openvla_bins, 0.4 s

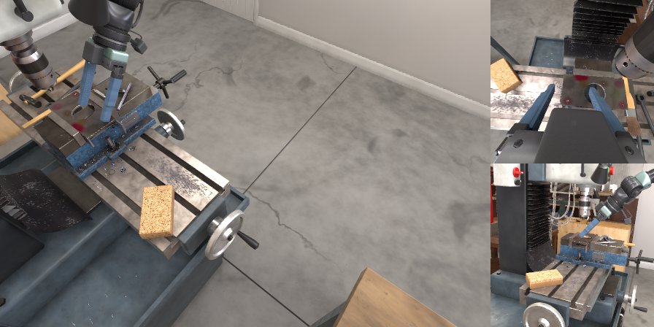R -330 -122 639, -39 86 34, -79 -50 35, 69. Camera 812, 0 -58 -82

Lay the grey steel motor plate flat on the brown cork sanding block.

126 131 130 128 128 128 220
